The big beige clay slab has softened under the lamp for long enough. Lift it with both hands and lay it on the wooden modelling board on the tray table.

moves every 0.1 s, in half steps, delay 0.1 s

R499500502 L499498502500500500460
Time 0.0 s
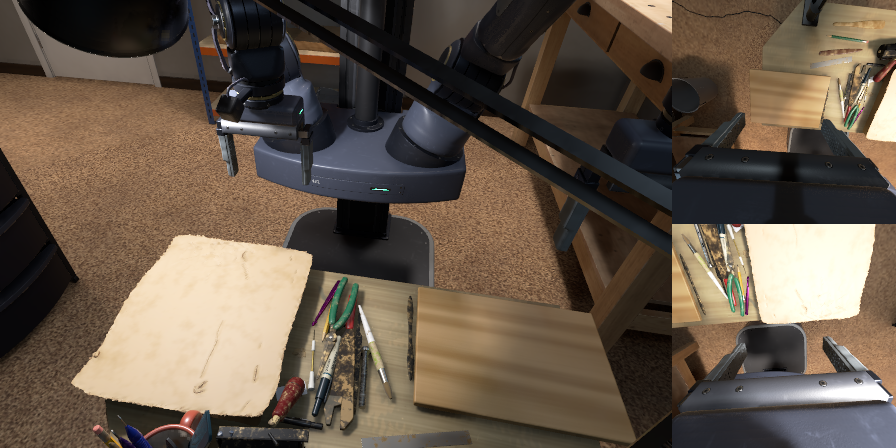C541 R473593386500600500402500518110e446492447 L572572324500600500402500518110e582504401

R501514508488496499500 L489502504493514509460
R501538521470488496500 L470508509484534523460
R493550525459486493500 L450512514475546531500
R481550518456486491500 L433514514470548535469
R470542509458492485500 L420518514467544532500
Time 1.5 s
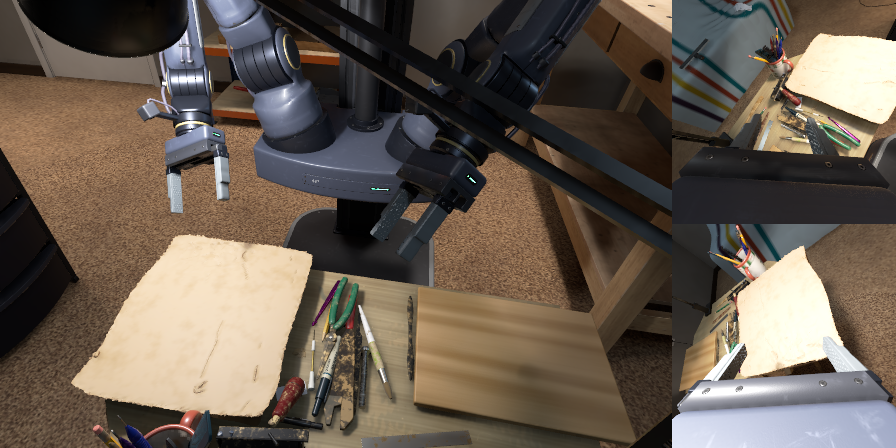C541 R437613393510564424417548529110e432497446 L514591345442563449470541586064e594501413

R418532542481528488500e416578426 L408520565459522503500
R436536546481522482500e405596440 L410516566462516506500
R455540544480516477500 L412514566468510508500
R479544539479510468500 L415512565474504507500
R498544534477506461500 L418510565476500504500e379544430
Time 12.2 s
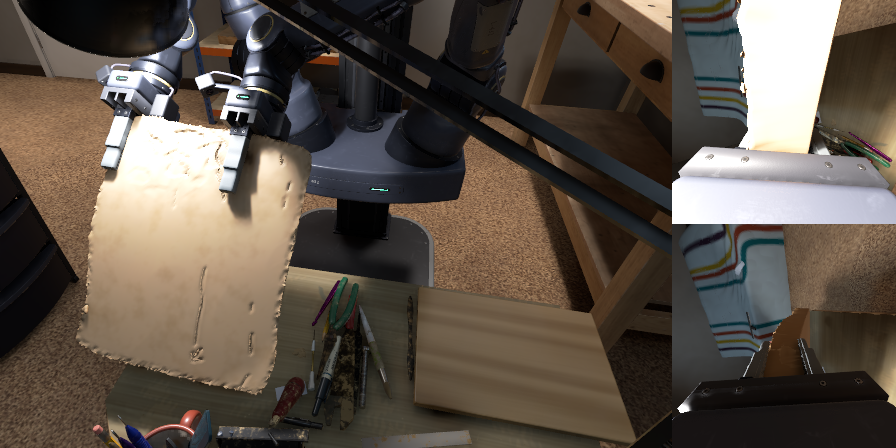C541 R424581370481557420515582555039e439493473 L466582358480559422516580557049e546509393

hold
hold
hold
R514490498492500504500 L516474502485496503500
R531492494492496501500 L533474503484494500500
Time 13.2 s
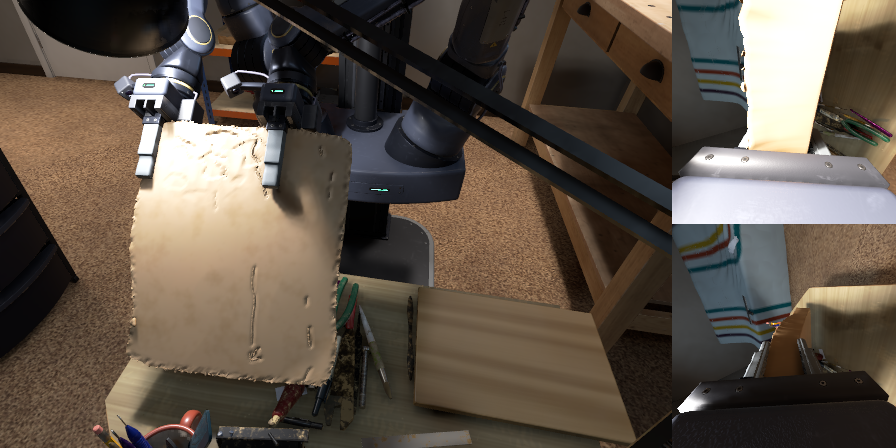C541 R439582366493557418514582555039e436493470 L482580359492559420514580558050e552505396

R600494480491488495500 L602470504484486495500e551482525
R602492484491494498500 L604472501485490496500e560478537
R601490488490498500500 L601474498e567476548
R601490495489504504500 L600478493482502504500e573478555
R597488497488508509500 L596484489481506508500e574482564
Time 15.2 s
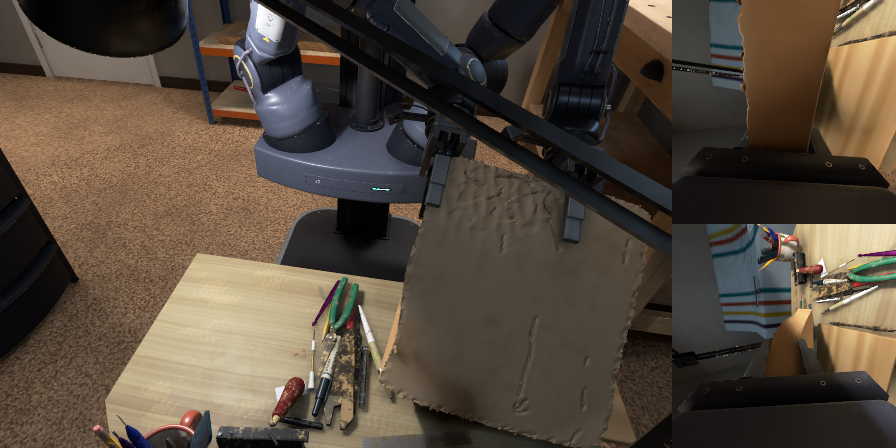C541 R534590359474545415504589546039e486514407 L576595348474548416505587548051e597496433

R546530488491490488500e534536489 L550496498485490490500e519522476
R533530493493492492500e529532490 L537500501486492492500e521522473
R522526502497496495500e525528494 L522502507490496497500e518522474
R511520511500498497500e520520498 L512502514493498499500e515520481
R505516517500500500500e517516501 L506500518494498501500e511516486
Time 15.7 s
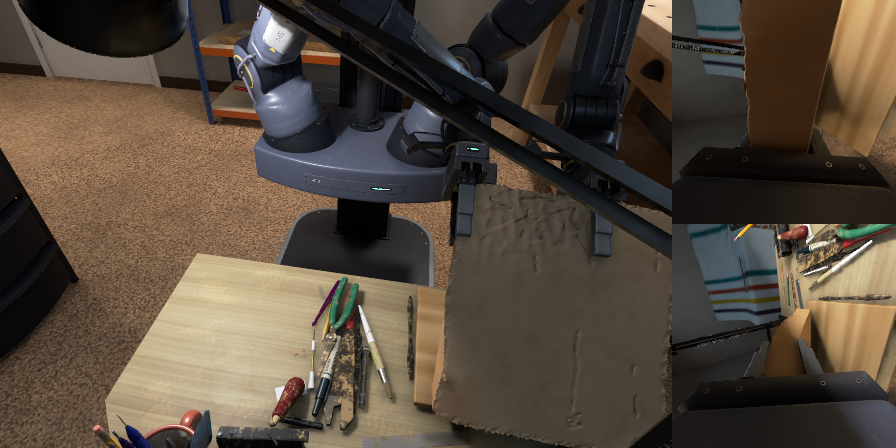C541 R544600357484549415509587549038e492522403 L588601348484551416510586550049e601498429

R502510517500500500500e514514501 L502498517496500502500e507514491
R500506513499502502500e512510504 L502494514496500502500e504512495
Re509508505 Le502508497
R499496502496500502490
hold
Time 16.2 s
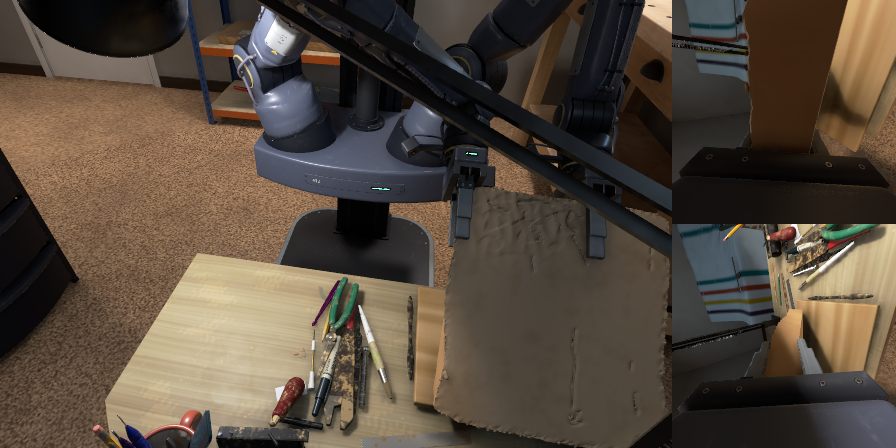C541 R545603360485552416510585551038e494523402 L588604351484553417510585552047e602499428

hold
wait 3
R497502498496502502540
R497502498496502502540
R497500498496500502540
R497498498495500503540
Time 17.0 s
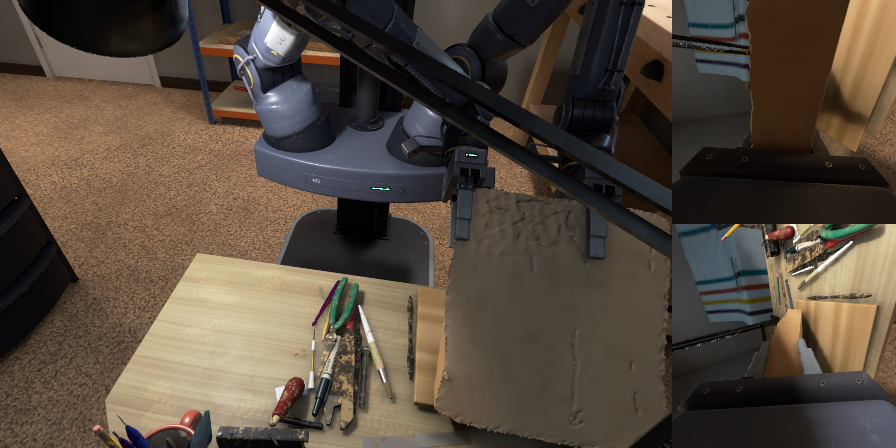C541 R545604360485553416510585552037e493524402 L589604351485554417511584553047e602499428

R497498498495502503540
R496500499498502503539
hold
hold
hold
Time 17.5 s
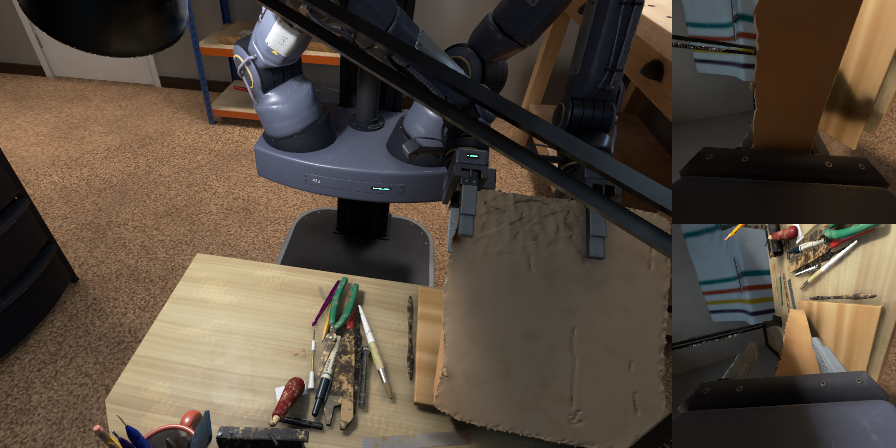C541 R545604359484551415509586550077e494524402 L589604351485554417512584553047e602499428

hold
R484494513
R458486531
R438478546 L496482502489500507500
R428476553
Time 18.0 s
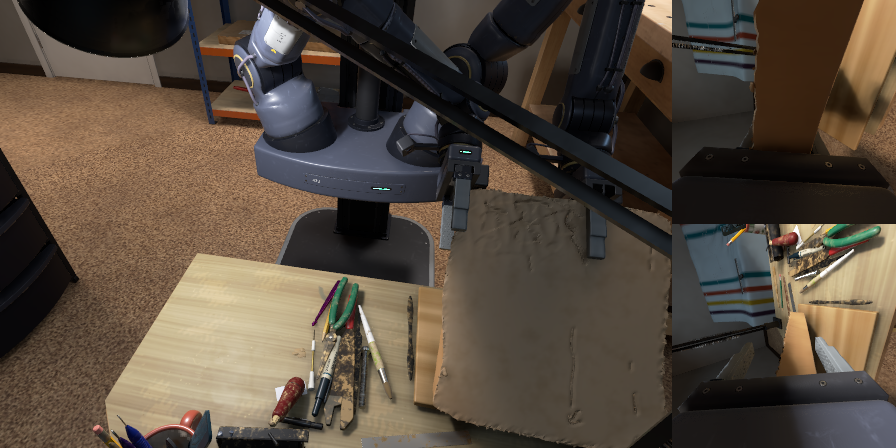C541 R541603362484551415509586550088e492522403 L589604351485554417512584553047e601499428

R433478549 L498490509484500510500
R440480544 L501504518476500511500
R458486531 L502520530469500511500
R479494514 L501528531463500511500
R493498505 L499532530462500513500
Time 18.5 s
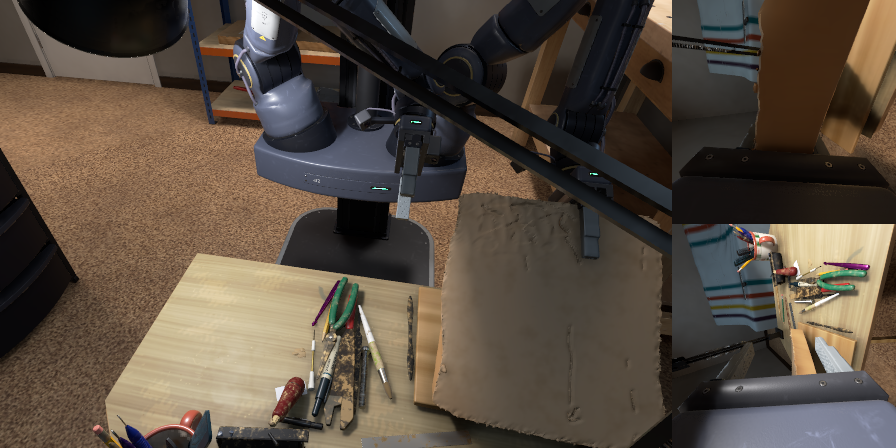C541 R526597374484551415509586550088e482512407 L590608355484545412509589544047e609506421

L497532526462500513500
L495530522463500511500
L495532519463502511500
L495534516463502511500
L493544515466502511500
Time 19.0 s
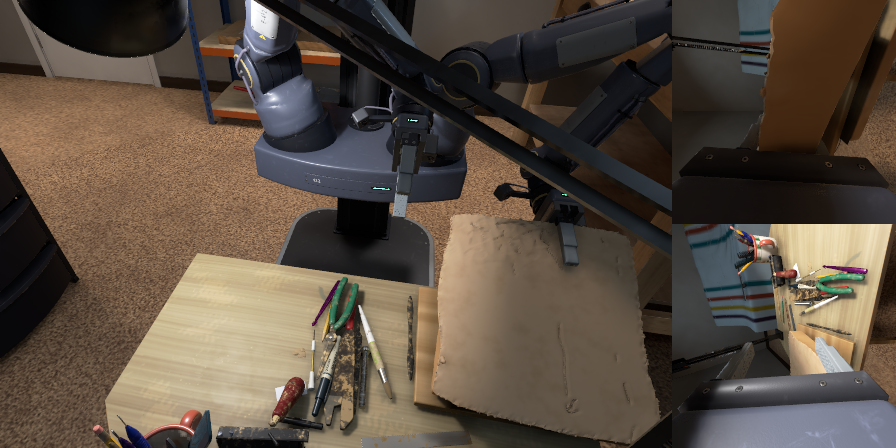C541 R525597374484551415509586550088e481512407 L592622361483520404504598520047e631538409

L491544511471502510500
L488542509476502511500
L489530507481502511490
L490508503
hold
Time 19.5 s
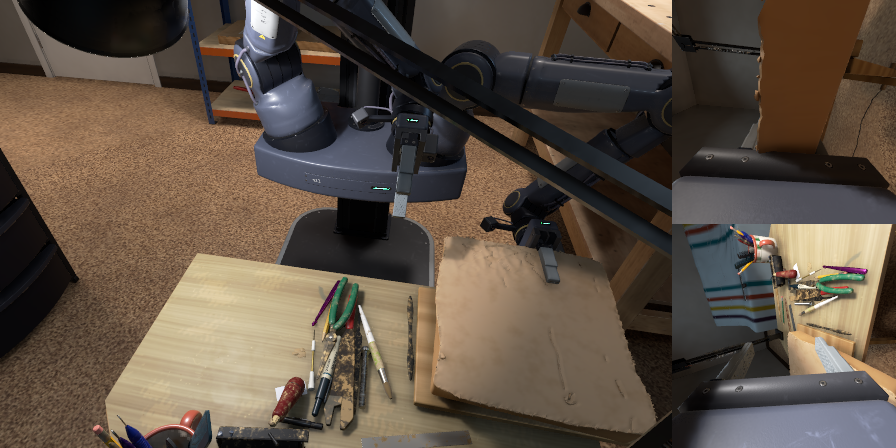C541 R525597374484551415509586550088e481512407 L592637364482500402498600500045e639569409

hold
hold
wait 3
R496498502
hold
hold
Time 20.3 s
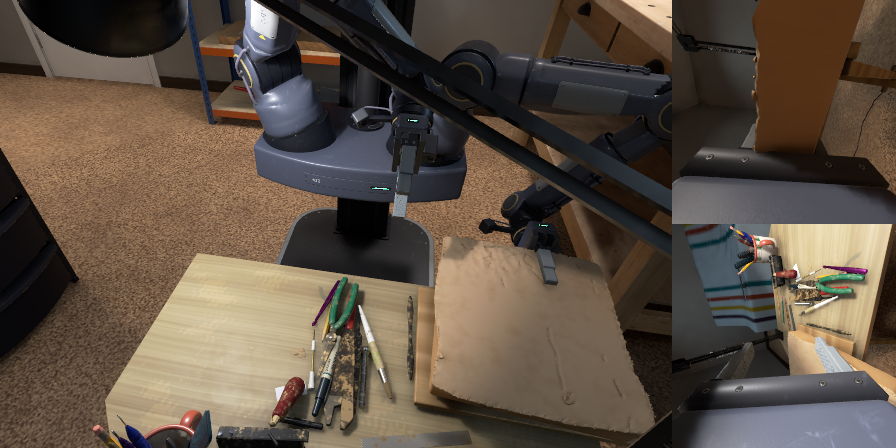C541 R525597374484551415509586550088e481512407 L591637365482499402497600500044e639570409

R498498503
hold
L499498502500500497510
hold
hold
hold
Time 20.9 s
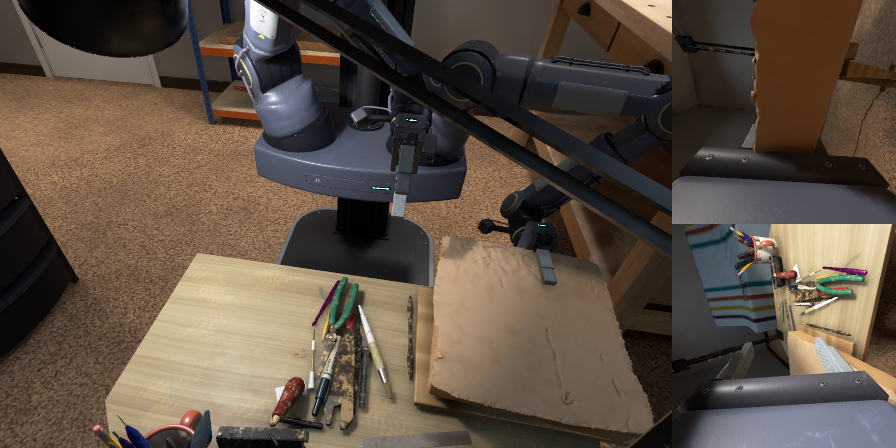C541 R524597375484551415509586550088e481512407 L591637365482499402498600500050e639570409

L501500506
L505500527
L509500550
L511498567
L512496576e524504563
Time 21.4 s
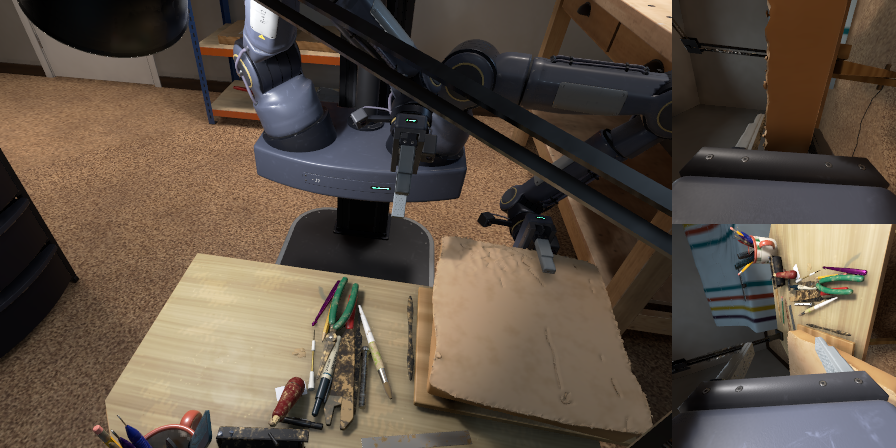C541 R524598375484551415509586550088e481512407 L592637372482499402499600500054e641571412

R499498502 L514496585e528504584
L515496591e526498592
L513496590e519498589
L512496578e511498567
L507496549e506496535
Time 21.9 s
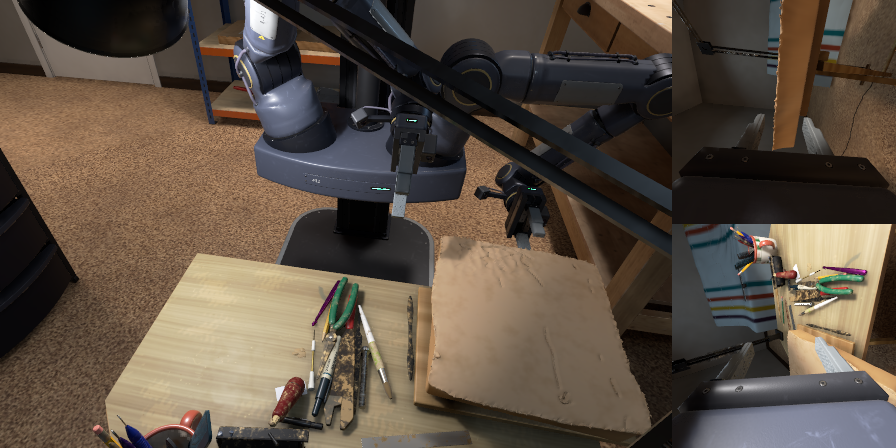C541 R524598375484551415509586550088e481512408 L596636395482500402498600500054e647572433

Le501498511
L499498502
hold
hold
hold
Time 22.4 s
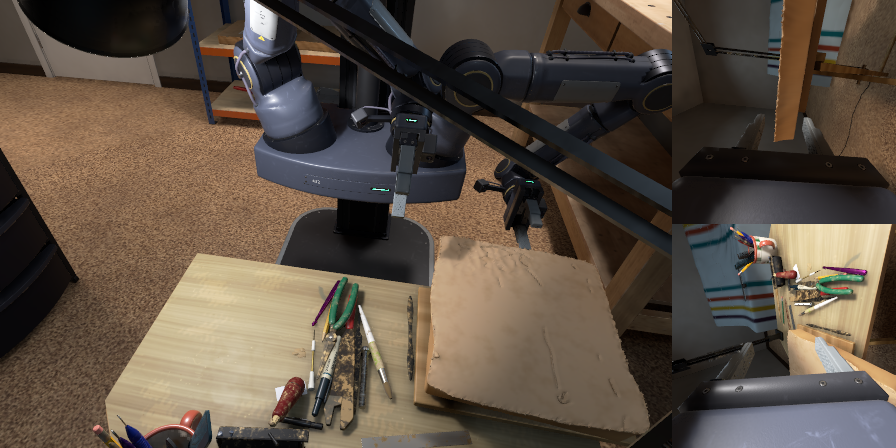C541 R524597375484551415509586550088e481513408 L597636399482500402498600500054e647572438

hold
hold
hold
hold
hold
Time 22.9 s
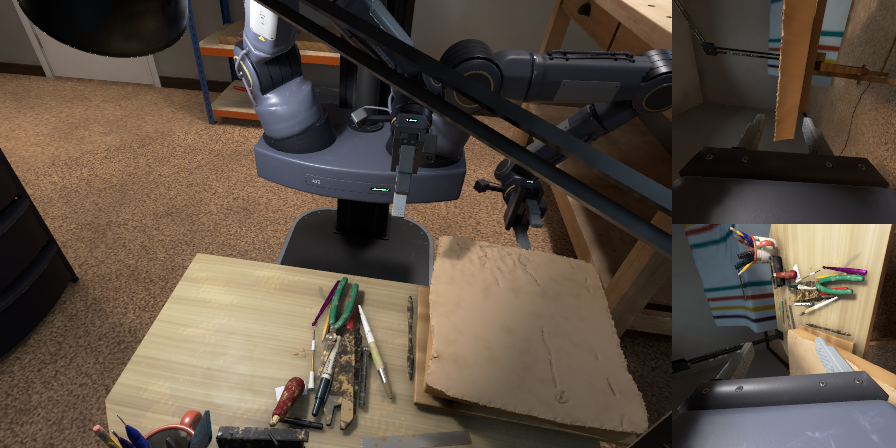C541 R525597375484551415509586550088e481513408 L597636399482499402498600500054e647572438

done
